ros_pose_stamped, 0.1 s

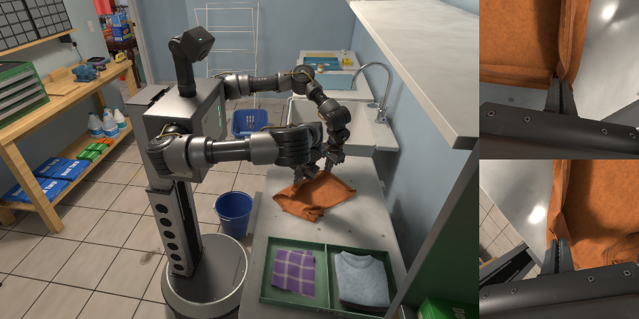R 467 34 943, -20 24 -95, 89 -37 -28, 3. L 597 204 891, -7 7 -100, -65 76 10, 2. Base. Camera 480 -896 1713, -22 78 -58, 97 24 -4
right_pose: {position: {x: 0.4672, y: 0.0337, z: 0.9428}, orientation: {x: -0.827, y: -0.539, z: 0.017, w: 0.157}}
right_gripper: {position: 0.0034}
left_pose: {position: {x: 0.5972, y: 0.2037, z: 0.8915}, orientation: {x: 0.346, y: -0.937, z: -0.045, w: 0.019}}
left_gripper: {position: 0.0025}
base: {forward: 0.0000, left: 0.0000, turn_left: 0.000}

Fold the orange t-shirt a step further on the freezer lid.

right_pose: {position: {x: 0.4665, y: 0.0459, z: 0.9432}, orientation: {x: -0.820, y: -0.550, z: 0.020, w: 0.157}}
right_gripper: {position: 0.0052}
left_pose: {position: {x: 0.5917, y: 0.2188, z: 0.8912}, orientation: {x: 0.357, y: -0.933, z: -0.047, w: 0.020}}
left_gripper: {position: 0.0000}
base: {forward: 0.0000, left: 0.0000, turn_left: -0.015}
